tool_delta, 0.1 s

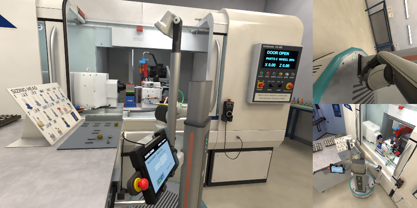R 299 947 1090, -48 82 -32, 44 -9 -89, 0, tips 27 59 176, 30 79 178, 9 62 97, -14 59 86, -30 57 78. Base. Camera 1273, 1 20 98, 100 -4 0

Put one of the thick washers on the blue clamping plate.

R504507477498505511501t502508497i499493498r500500501l501500500 B500500500
